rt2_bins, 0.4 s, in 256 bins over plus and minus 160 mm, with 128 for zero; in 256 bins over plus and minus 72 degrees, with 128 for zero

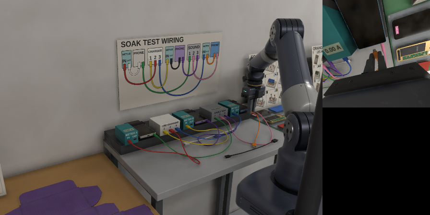R 525 -308 66, 0 0 -100, -1 -100 0, 11. Base. Camera -379 798 591, 78 -51 -35, -54 -84 1

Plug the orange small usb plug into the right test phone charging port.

0 137 129 129 128 128 128 255 128 128 128
